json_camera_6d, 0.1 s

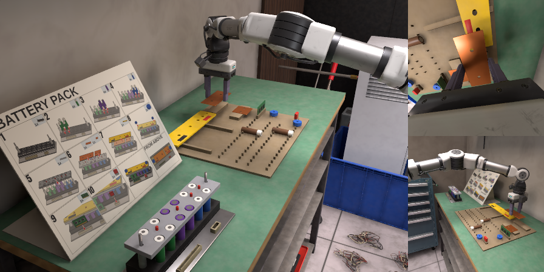R 42 -134 1312, -1 88 47, -89 -22 40, 53. Base. Camera 557, 0 -89 -45
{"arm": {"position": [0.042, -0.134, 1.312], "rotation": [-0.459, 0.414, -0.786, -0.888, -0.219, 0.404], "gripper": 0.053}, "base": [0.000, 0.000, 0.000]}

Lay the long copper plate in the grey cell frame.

{"arm": {"position": [0.029, -0.111, 1.248], "rotation": [-0.459, 0.416, -0.785, -0.888, -0.214, 0.406], "gripper": 0.044}, "base": [0.000, 0.000, 0.000]}
